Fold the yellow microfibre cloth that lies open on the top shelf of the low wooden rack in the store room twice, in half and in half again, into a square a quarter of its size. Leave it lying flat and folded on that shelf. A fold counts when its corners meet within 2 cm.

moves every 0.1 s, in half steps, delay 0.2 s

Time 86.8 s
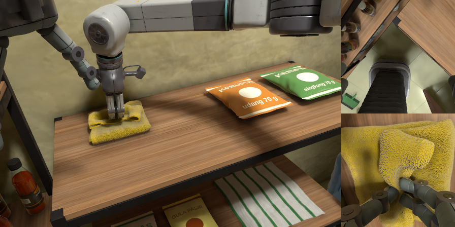C532 R457585401485597518527521406000t500491646i512509646m488508648e557521368 L461534320500600500552500585126t500575645i512426647m488426647e457513231

hold
Rt500520489i500487494m500483492
Rt500504495i500500498m500499496
Rt500485499i500516500m500516499
Rt500480500i500520501m500518500
Rt500477500i500521501m500522500
Rt500488500i500511500m500513500
Rt500496500i500504500m500506500
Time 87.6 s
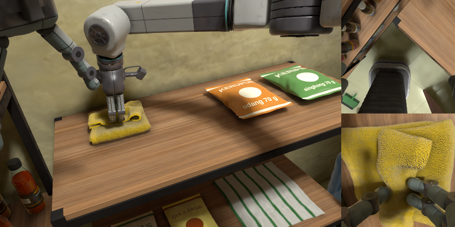C532 R457585401485597518527521406036t500472646i512526647m488524647e557521368 L461534320500600500552500585126t500575645i512426647m488426647e457513231

hold
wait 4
R501490498
R501482498
R501466496
R501446496
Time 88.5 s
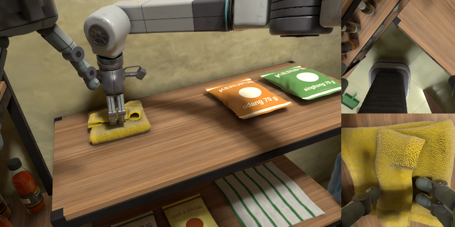C532 R457584401485597518527521406045t500468645i512531646m488531647e557520368 L461534320500600500552500585126t500575645i512426647m488426647e457513231

R504426493
R510418482
R519420466
R529428451
R537438439
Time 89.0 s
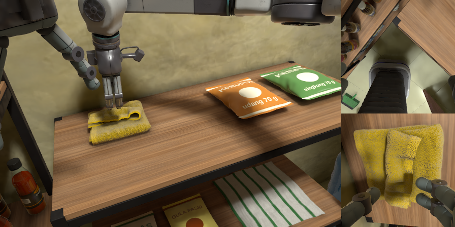C532 R458569399485597518527522406045t500468645i512531646m488531647e561514371 L461534320500600500552500585126t500575645i512426647m488426647e457513231

R542450433
R542460430
R538470435498500499500
R532478448
R520488464
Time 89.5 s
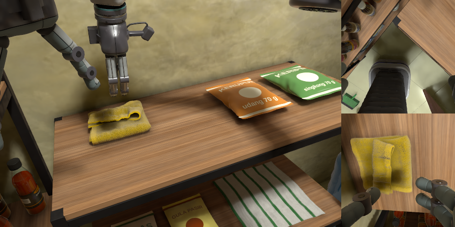C532 R467556384484597518527522406045t500468645i512531646m488531647e571512374 L461534320500600500552500585126t500575645i512426647m488426647e457513231

R511494481
hold
R502496494
R501496496
hold
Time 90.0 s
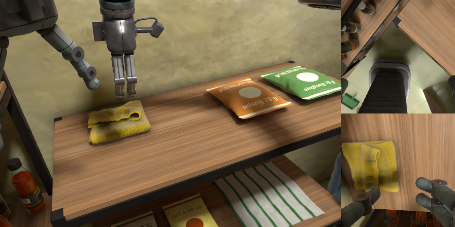C532 R471554378485597518527521406045t500468645i512531646m488531647e573512375 L461534320500600500552500585126t500575645i512426647m488426647e457513231

R496498502t500499500i500502500m500501500
R488500508
R472508521503502500500i500501500
R453518536506506500500t500499500m500501500
R441528547507508501500
